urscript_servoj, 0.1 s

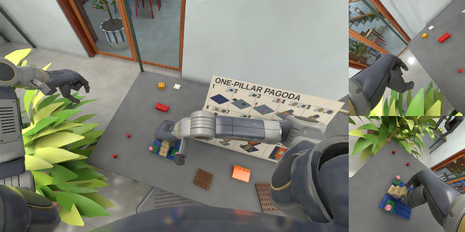R joints 47 53 -109 122 37 -60 21, 313 2 77, 0 0 -100, 47 88 0, 15, tips 15 27 124, 15 67 125, 7 45 63, -10 42 56, -22 41 51. L joints 61 50 -48 100 60 -92 -19, 493 301 203, 1 0 -100, -86 51 -1, 23, tips 15 -20 124, 15 -73 125, 6 -44 74, -10 -40 66, -21 -39 60. Torso joints 539. Base. Camera 100 -7 644, 51 -6 -86, -12 -99 0
servoj([0.8199, 0.9231, -1.9110, 2.1285, 0.6420, -1.0528, 0.3588]) # right
rq_move(216) # right
set_thumb([0.015, 0.027, 0.124]) # right
set_index([0.015, 0.067, 0.125]) # right
set_middle([0.007, 0.045, 0.063]) # right
set_ring([-0.010, 0.042, 0.056]) # right
set_little([-0.022, 0.041, 0.051]) # right
servoj([1.0727, 0.8701, -0.8403, 1.7416, 1.0463, -1.6106, -0.3362]) # left
rq_move(194) # left
set_thumb([0.015, -0.020, 0.124]) # left
set_index([0.015, -0.073, 0.125]) # left
set_middle([0.006, -0.044, 0.074]) # left
set_ring([-0.010, -0.040, 0.066]) # left
set_little([-0.021, -0.039, 0.060]) # left
set_torso([0.539])
set_base([0.000, 0.000, 0.0000])

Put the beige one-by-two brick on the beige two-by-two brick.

servoj([0.8155, 0.9190, -1.9184, 2.1169, 0.6321, -1.0417, 0.3516]) # right
rq_move(255) # right
set_thumb([0.018, 0.050, 0.117]) # right
set_index([0.019, 0.044, 0.118]) # right
set_middle([0.007, 0.045, 0.062]) # right
set_ring([-0.010, 0.043, 0.056]) # right
set_little([-0.021, 0.041, 0.052]) # right
set_middle([0.006, -0.043, 0.074]) # left
set_ring([-0.010, -0.040, 0.065]) # left
set_little([-0.021, -0.039, 0.059]) # left
set_base([0.000, 0.000, 0.0001])
